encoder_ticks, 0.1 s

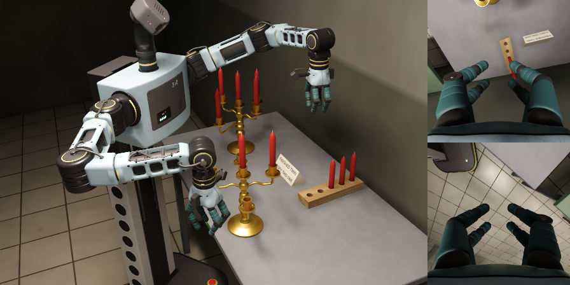R joints 89 67 -84 104 91 -95 40, 464 -319 1061, 0 0 -100, 100 -5 0, 28, tips 19 -22 131, 19 22 131, -19 22 131, -19 -22 131. L joints 115 36 -103 70 109 -98 -19, 558 227 1188, 0 -2 -100, -61 79 -2, 33, tips 19 25 131, 19 -25 131, -19 -25 131, -19 25 131. Torso joints 769. Base. Camera 993 -1059 1828, -48 72 -50, 85 52 -7
3057,2814,1093,3234,3081,968,2502,28,19,-22,131,19,22,131,-19,22,131,-19,-22,131,3360,2453,875,2841,3292,932,1831,33,19,25,131,19,-25,131,-19,-25,131,-19,25,131,769,0,0,2048

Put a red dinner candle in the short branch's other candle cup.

3057,2814,1093,3234,3082,968,2501,28,19,-22,131,19,22,131,-19,22,131,-19,-22,131,3334,2468,858,2742,3259,933,1813,33,19,25,131,19,-25,131,-19,-25,131,-19,25,131,769,0,0,2048
